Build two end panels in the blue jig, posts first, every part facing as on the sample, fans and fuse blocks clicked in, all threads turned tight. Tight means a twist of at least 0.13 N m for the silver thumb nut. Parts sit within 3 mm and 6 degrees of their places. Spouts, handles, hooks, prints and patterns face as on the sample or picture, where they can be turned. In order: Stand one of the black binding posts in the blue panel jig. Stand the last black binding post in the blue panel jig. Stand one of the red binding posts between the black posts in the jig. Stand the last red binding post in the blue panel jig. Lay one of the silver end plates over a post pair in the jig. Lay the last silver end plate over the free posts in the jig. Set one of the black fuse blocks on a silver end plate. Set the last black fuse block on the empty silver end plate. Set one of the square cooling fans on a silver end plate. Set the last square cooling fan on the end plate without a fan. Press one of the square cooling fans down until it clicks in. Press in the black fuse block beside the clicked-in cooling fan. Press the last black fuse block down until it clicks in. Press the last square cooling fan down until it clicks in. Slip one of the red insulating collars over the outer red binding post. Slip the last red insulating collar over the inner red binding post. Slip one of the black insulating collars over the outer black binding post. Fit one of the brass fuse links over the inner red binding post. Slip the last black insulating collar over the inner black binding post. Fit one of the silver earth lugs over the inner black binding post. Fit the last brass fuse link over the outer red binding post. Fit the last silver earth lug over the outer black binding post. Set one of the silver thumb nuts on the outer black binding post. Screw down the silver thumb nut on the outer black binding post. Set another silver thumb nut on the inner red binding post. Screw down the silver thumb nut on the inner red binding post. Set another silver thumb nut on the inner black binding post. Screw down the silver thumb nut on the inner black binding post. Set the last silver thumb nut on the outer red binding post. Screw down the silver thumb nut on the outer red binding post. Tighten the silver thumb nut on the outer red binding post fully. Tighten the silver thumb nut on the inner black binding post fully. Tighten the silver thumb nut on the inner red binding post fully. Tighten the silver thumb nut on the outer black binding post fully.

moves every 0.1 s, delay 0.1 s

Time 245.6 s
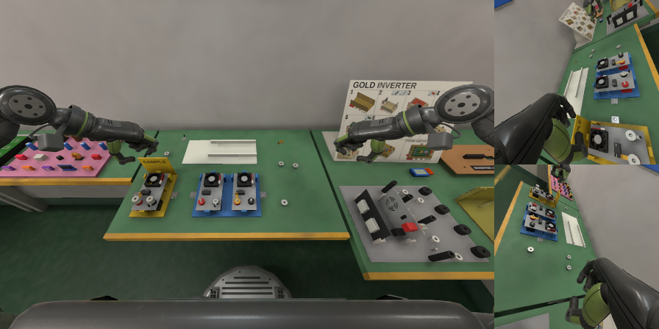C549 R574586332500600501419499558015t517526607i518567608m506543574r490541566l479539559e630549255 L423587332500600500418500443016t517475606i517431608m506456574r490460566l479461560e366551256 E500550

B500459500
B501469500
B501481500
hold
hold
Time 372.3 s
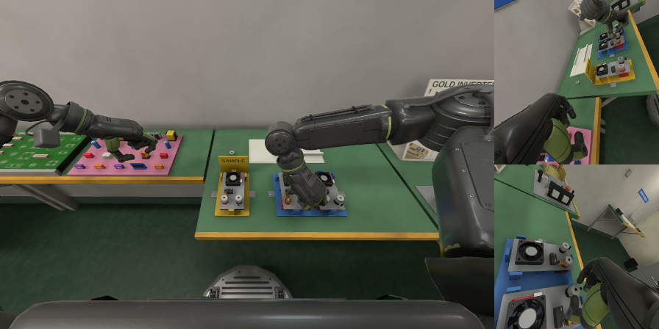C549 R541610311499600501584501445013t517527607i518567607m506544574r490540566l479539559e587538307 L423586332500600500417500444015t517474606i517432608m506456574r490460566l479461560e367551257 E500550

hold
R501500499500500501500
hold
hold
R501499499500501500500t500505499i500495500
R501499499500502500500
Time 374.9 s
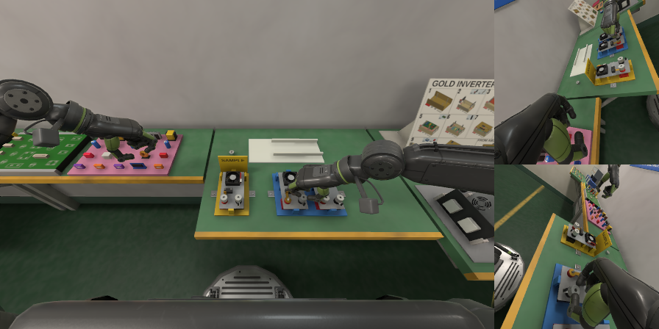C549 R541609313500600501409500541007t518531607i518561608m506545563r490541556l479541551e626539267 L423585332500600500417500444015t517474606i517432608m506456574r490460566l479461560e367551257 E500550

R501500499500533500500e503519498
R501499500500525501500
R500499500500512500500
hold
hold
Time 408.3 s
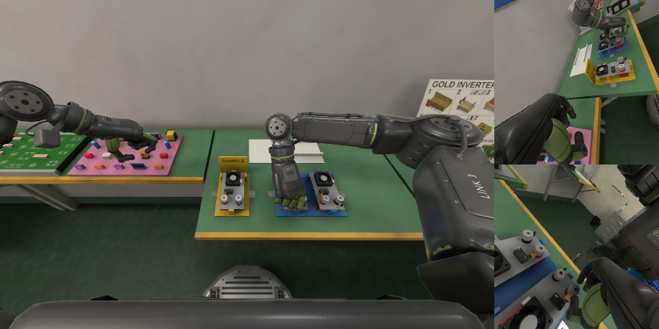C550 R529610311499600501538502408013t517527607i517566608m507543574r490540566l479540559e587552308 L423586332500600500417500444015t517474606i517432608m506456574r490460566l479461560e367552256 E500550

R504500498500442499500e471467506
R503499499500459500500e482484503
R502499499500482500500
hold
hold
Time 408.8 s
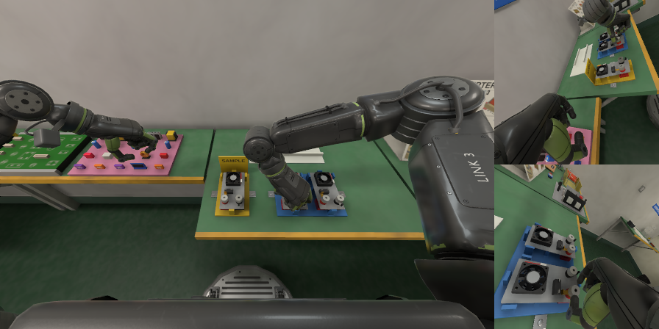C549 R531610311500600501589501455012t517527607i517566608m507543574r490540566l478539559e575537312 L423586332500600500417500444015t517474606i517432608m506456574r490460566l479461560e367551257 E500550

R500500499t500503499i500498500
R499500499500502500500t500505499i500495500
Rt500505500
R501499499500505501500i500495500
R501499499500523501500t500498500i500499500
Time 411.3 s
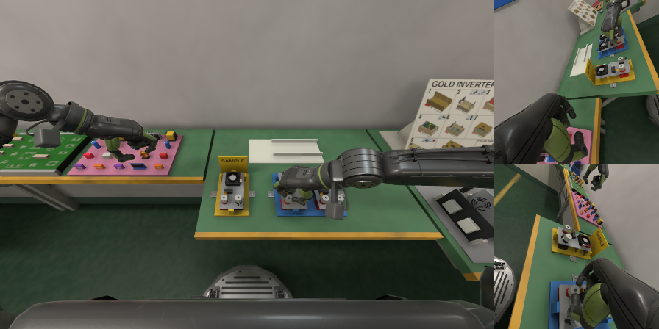C549 R530609313499600501422499563006t517531607i518561608m507545563r490543556l478542551e621541277 L423586332500600500417500444015t517474606i517432608m506456574r490460566l479461560e367552257 E500550

R501499500500523500500
R500499500501510500500
hold
hold
R501500500500498500500t500505497i501493497
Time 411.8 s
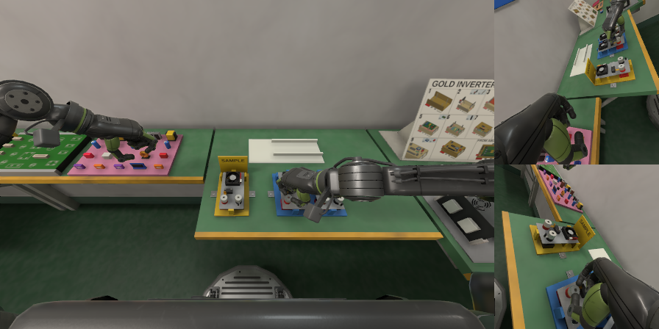C549 R531609313499600502437498578006t517531607i518561608m507545563r490543556l478542551e620546278 L423586332500600500417500444015t517474606i517432608m506456574r490460566l479461560e367551257 E500550

R501500500500495499500t500502499i500497499
R501500499499484499500t500499500i500501500
R500500499499472499500t500497500i500503500
R500500499500467500500t500495501i500505500e501487497
R500499500501467501500t500497500
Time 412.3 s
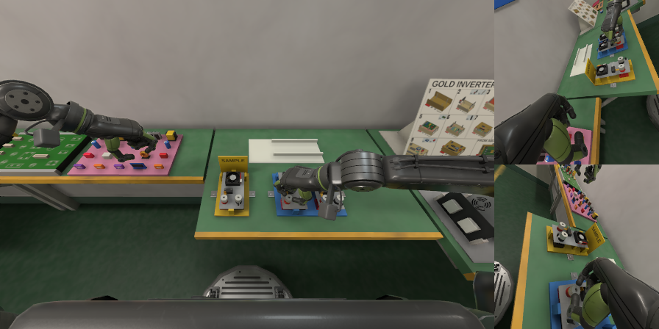C549 R531610313500600500417500556009t517530607i518563608m507545563r490543556l478542551e621544277 L423586332500600500417500444015t517474606i517432608m506456574r490460566l479461560e367552257 E500550

R500499500501467501500m500499505r500498503l501498503
R499499500500467500500m500500506r500499503l500499503e494510510
R499499499500465500500m500500507r500498506l500499504e494523512
R499499498500458500500m499500506r500499504l500499502e490531518
R500499498500451500500m499499505l501498504
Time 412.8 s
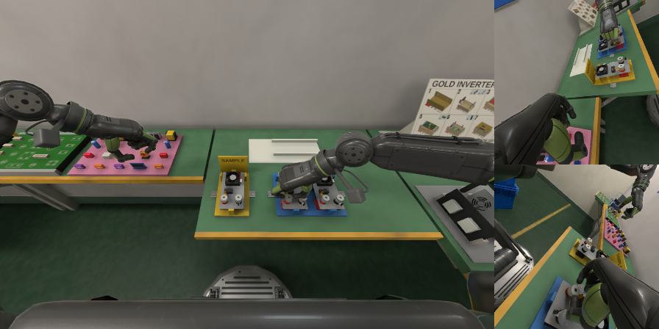C549 R530609313500600501400500497013t517527607i518566608m507544570r490541561l478541555e619545280 L423586332500600500417500444015t517474606i517432608m506456574r490460566l479461560e367552257 E500550

R500500498500445500500r500500502
R499499498500441500500m500500502r500500502l501499503
R499499498500441500500r500500502e460503537
R500499498501441500500r500500502l500500502
R501499498501440499500r500500502e457493530
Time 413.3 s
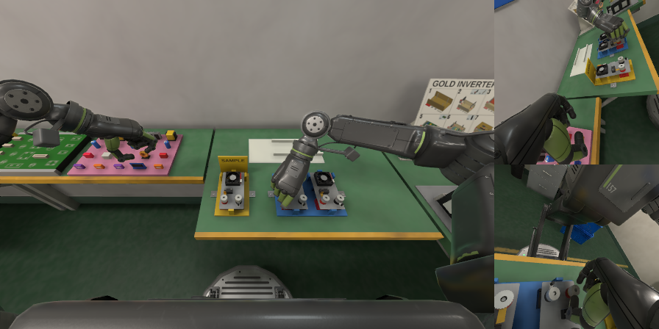C550 R530609312499600501452500412012t517527607i518566608m506543574r490541564l479539559e604553297 L423586332500600500417500444015t517474606i517432608m506456574r490460566l479461560e367551257 E500550

R501500497501440499500e458489526
R501500498501440499500e460484521
R502500498501441499500e462472516
R503498499501441499500e463467512
R503499499500441499500e467466507
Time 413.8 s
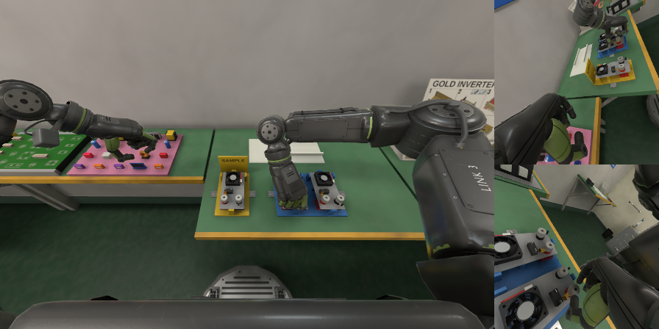C550 R530609311499600502557502418012t517527607i518566608m506544574r490541566l478539560e583546310 L423586332500600500417500444015t517474606i517432608m506456574r490460566l479461560e367551256 E500550

R502499499500458500500e478476503
R502499499500482500500
hold
R501500499
Rt500503500i500497500
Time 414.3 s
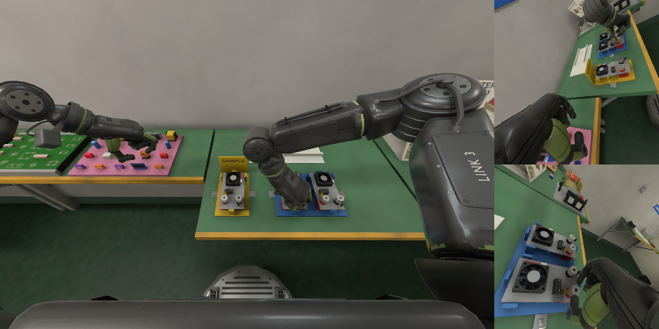C549 R530610311499600501589501455012t517527607i518566608m506544574r490541566l478539560e574536312 L423586332500600500417500444015t517474606i517432608m506456574r490460566l479461560e367552257 E500550

R500499499500501500500t500505500i500494500
R500500499500502500500
Rt500503500i500494499
R501500499500502500500t500498500i500498499
R501500499500517500500t500500499i501496498m500500499r500500499l501500499
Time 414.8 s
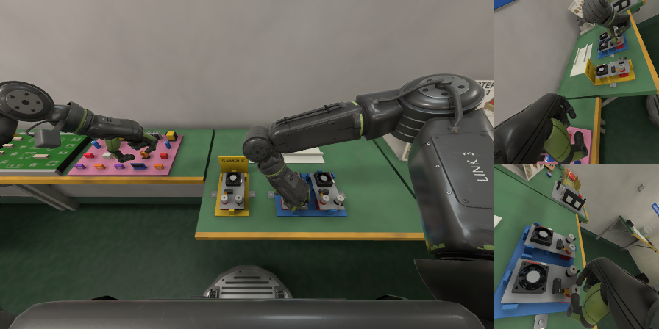C549 R530610311499600501588501453006t517531607i518561609m506543574r490541566l478539560e574537312 L423586332500600500417500444015t517474606i517432608m506456574r490460566l479461560e367552257 E500550

R500500499500538501500t500504497i501494497m500500497r500500497l501500497e512504497
R500499500500550501500t501502498i501496498
R500499500500554500500t501503498m500500497r500500497e525505492
R500499500500554500500i501495498m500500497r500500497l500500497
R500499501500554500500t500503498i501495497m500500497e532502486
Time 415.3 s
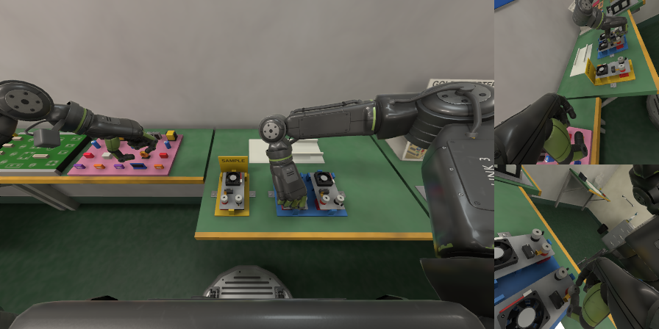C550 R530610311500600501530501405006t518531606i518561608m506543571r490541562l479539557e582538309 L423586332500600500417500444015t517474606i517432608m506456574r490460566l479461560e367551257 E500550

R501499501500553501500t500504498i501494497m500500497r500500497
R501499500500553501500m500500497r500500497l501501498e538502478
R501499500500553501500
R502499500500554500500m500500497r500501498l501501498e538496470
R502499500500554500500m500500497r500501498l500501498
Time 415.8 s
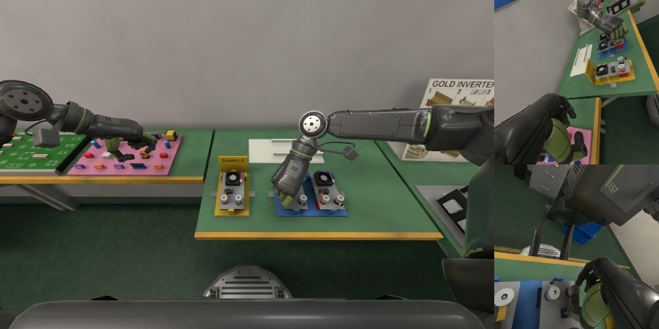C549 R530610312500600501436501423006t518531607i518561608m506544566r490541558l479540553e601540299 L423586332500600500417500444015t517474606i517432608m506456574r490460566l479461560e367551256 E500550

R502499500500553500500t500504497e530490468
R501499499500548501500m500501498r499501498
R501499499501542501500l500501499
R502500500501538500500r499501499e508480483
R501499499500533500500
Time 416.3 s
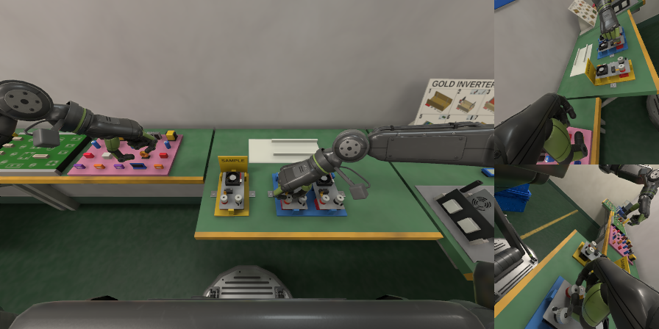C549 R530610313500600501400500501006t517531606i518561608m506545563r490542556l478541551e615535283 L423586332500600500417500444015t517474606i517432608m506456574r490460566l479461560e367552257 E500550

R501499498500528500500e501485492
R501499498500526500500t501503498r500501500e505500493
R501499498500526500500t501502498i501494497e508516494
R501500499500530500500t501503498e512529495
R501500500500534500500i501493497e509536499
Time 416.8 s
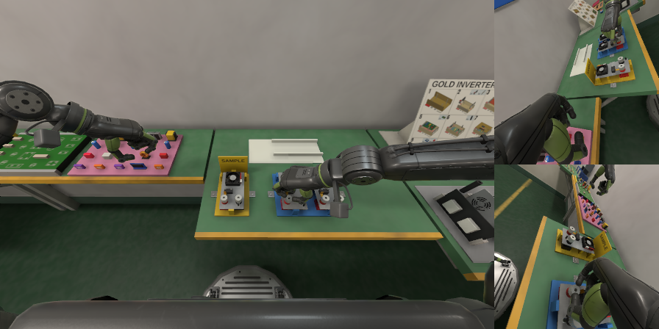C549 R530610312500600501413499550007t518531607i519561608m506545563r490543556l478542551e618531279 L423586332500600500417500444015t517474606i517432608m506456574r490460566l479461560e367551257 E500550

R501499500500532501500t501504497e505533502
R501499500501520501500
hold
R500499500500501499500t500504497
Rt500502498i500495497
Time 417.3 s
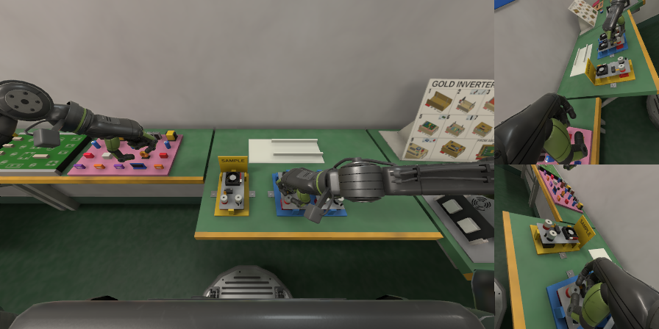C549 R531610313499600502437498578006t518531607i518561608m506545563r490543556l478542551e620543279 L423586332500600500417500444015t517474606i517432608m506456574r490460566l479461560e367551257 E500550

Rt500500499i500497498m500500501r500500501l500500501
Rm500500502
Ri501498499
R501499500500499500500t500501500i500499500m500500499
R501499499500494500500t500499500i500502500r500500499l500500499
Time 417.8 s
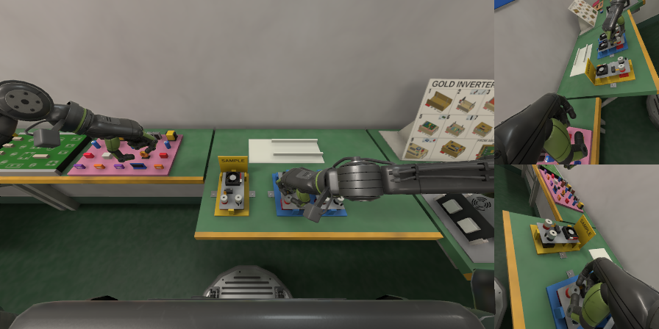C549 R531610313500600501437499577007t518531606i518561608m506545564r490543557l478542552e620543279 L423586332500600500417500444015t517474606i517432608m506456574r490460566l479461560e367552257 E500550

R501500499500483500500t500497500i499504500e502493494
R500500499500473500500t500496500i499505500
R500499500500469500500t500498500i499504500m500500501l501500500
R500499500500469500500m500499505r500499504l500500503
R500499500500469500500m500500506l500499504e497499505
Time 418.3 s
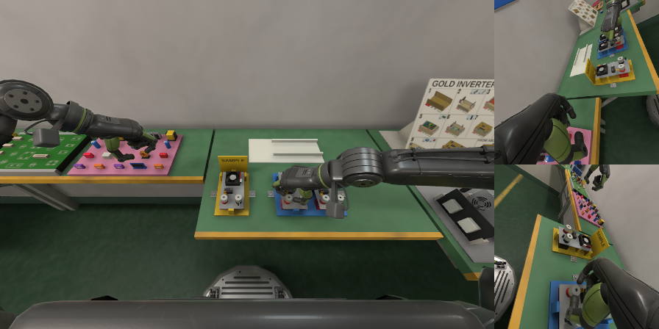C549 R531609313500600501412499547013t518527607i517566608m506544563r490543556l478542551e620539277 L423585332500600500417500444015t517474606i517432608m506456574r490460566l479461560e367551257 E500550

R500499500500468500500m500500506r500498507l501498506e498513507
R499499499500468500500m500500506e498522509
R499500498500462500500m500499505r500501503l500500503e494531514
R499500498500453500500r500500502l500500502
R499499498500447500500m500500502r500500502
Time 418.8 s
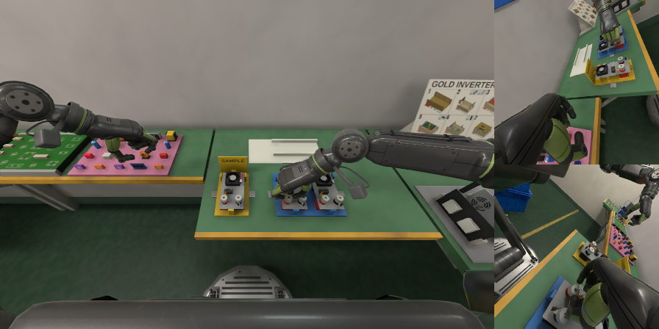C549 R530610313500600501401501484012t518528607i517566608m506543573r490541564l478540558e618547282 L423586332500600500417500444015t517474606i517432608m506456574r490460566l479461560e367551257 E500550

R499498498501443501500r500499502
R500499498500440500500
R500500498500440500500l501500501e458503535
R500500498500440499500e456495532
R501499497501440499500e457491527
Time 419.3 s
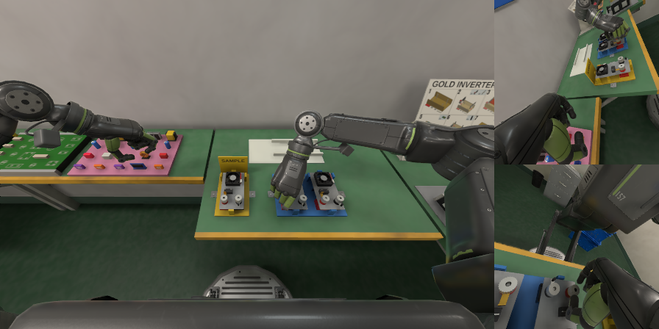C550 R529610312499600501466500406012t518528607i517566608m506543574r490540566l479540559e601552300 L423586332500600500417500444015t517474606i517432608m506456574r490460566l479461560e367551257 E500550

R502499497501440499500e461490521
R502500498501441499500e462482517
R503500499501441499500e463471513
R503499499501440500500e467465508
R503499499500452500500e476471503
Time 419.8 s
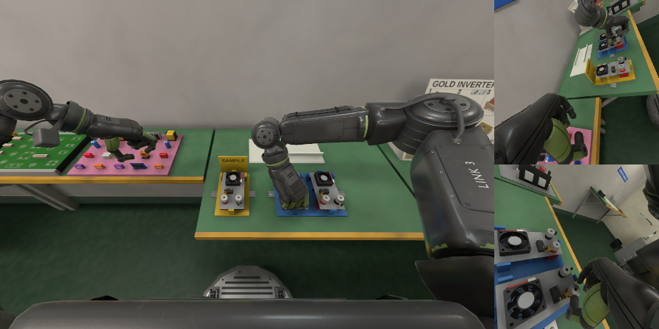C549 R530610311499600501569502428012t518528607i517566608m506543574r490540566l479540560e580544311 L423586332500600500417500444015t517474606i517432608m506456574r490460566l479461560e367552256 E500550

R502499499500475499500
hold
hold
hold
Rt500505500i501495500
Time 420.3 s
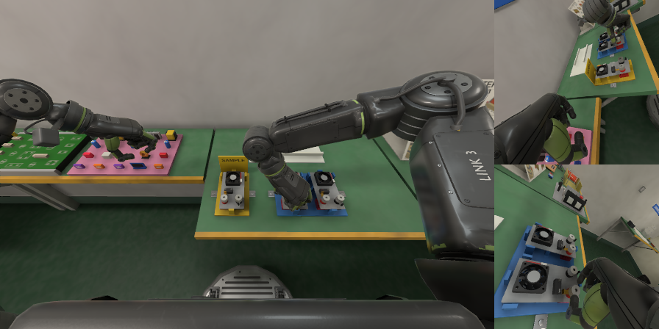C549 R530609311500600501589501454012t518528607i517566608m506543574r490540566l479540560e574535312 L423585332500600500417500444015t517474606i517432608m506456574r490460566l479461560e367551257 E500550

R500500498500501501500
R501500498500502501500i501495500
R501499499500506500500t499501500i500495500
R501499500500524500500t500499499i500498499
R500500500500543500500t500502498i500497498m500500498r500500498l500500498e515506497
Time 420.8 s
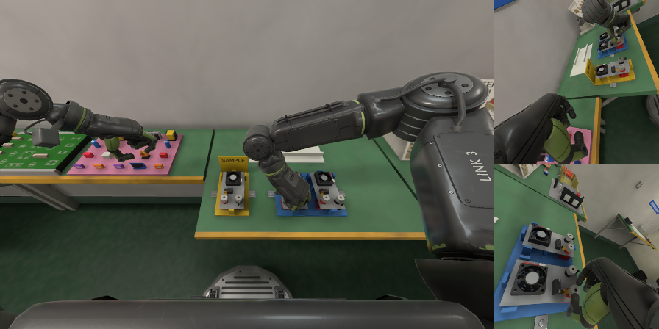C549 R530609311499600501585501447007t517531607i518562609m506543574r490540566l479540560e575536312 L423585332500600500417500444015t517474606i517432608m506456574r490460566l479461560e367551257 E500550

R500500500500552501500m500500497r500500497
R500500500500553501500t501504499i501496499m500500497l500500497e525506492
R500500500500554500500t501504499m500500497r500500497
R500500500500554500500t501505498i501495498m500500497r500500497l500500498e533503485
R501500500500554501500t501506498i501494498m500500497l501501498
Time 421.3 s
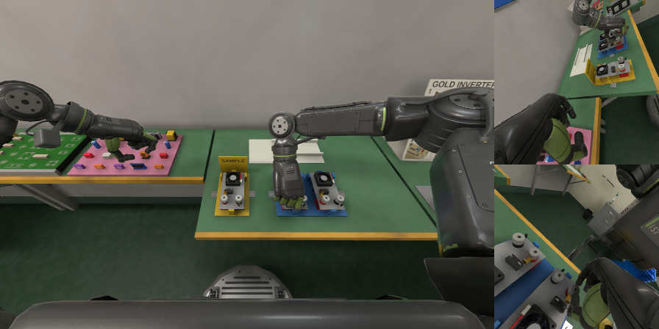C549 R530610312500600501505501400006t517531606i518561608m506544570r490540562l479540556e587540308 L423586332500600500417500444015t517474606i517432608m506456574r490460566l479461560e367551257 E500550

R501500500500554501500t501507497i501493497m500500497r500500497l501501498e539500476
R502500500500553501500
R502500500500553501500m500500497r500501497l500500498e536496470
R502500500500553500500
R502500499500552500500m500500497r500501498l500500498
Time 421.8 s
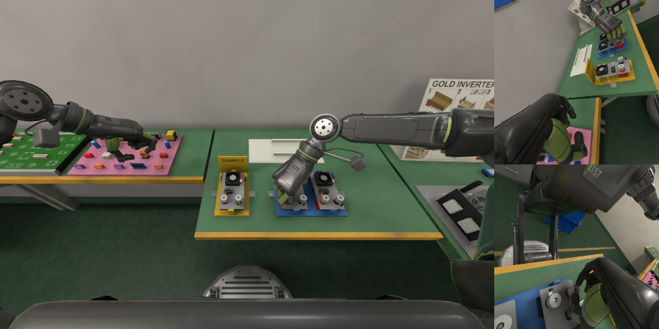C549 R530609313500600501418500442006t517531607i518561608m506544566r490541558l479541553e606539294 L423586332500600500417500444015t517474606i517432608m506456574r490460566l479461560e367551257 E500550

R502500499501547501500e521487472
R502500499501541501500
R501500499500536500500m500501499r499501499l500501499
R501500498500531500500
R501500498500527500500e502490493
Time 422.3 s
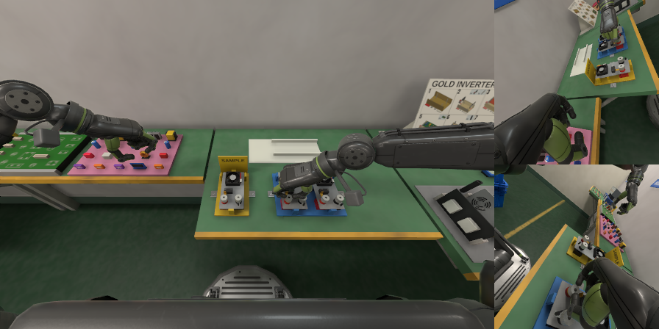C549 R530609313500600501403499523006t517532607i518561608m506544563r490542557l478541551e616529281 L423586332500600500417500444015t517474606i517432608m506456574r490460566l479461560e367552257 E500550

R500500498500525500500e507508494
R500500498499527500500e512524494
R501500498500531500500e510533496
R501501499500535500500e507535501
R501500500500528500500e503527504
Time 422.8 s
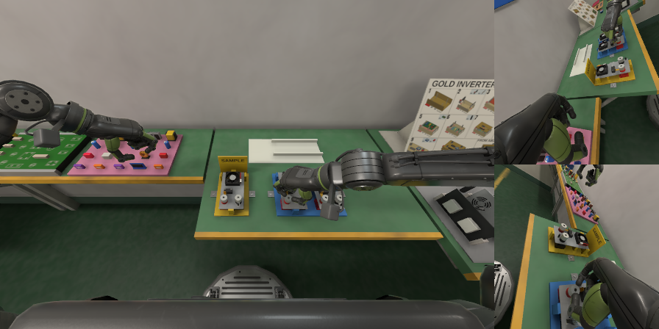C549 R530609313499600501423499564006t517532607i518561608m506545563r490542556l478542551e619536278 L423586332500600500417500444015t517474606i517432608m506456574r490460566l479461560e367551257 E500550

R501500500500514500500
hold
hold
hold
R501500499500499500500t501503498i500496498
R501500499500496500500t499500500i500499500
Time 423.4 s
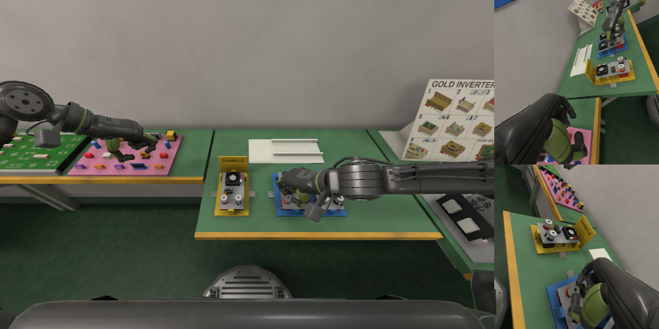C549 R531610313499600501437499577006t517532607i518561608m506545563r490542556l478542551e620544279 L423586332500600500417500444015t517474606i517432608m506456574r490460566l479461560e367552257 E500550

R501500499500485499500t500498500i500502500e502491496
R500500499500474499500t500495501i500505500
R500500500500469500500t500496500
R500500500501468501500
R500499501501468500500m500499505r500500502l500499501e496499505
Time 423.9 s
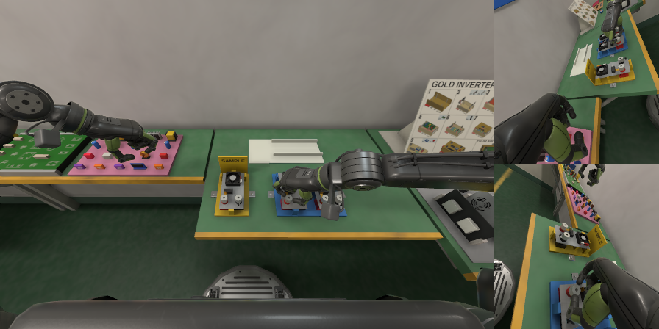C549 R531610313500600500415500553012t517528607i518565608m506545563r490542556l478542551e621540277 L423586332500600500417500444015t517474606i517432608m506456574r490460566l479461560e367552257 E500550

R499499500500469500500m500498507r500498506l501498505e496512508
R499499499500468500500m500498508r500500505l500499504e497522509
R499499498500463500500m500500506r500499503l500499503e493530514
R500499498500454500500m500501504r500500502l500500502e486528523
R500499498500447501500m500501503r500500502
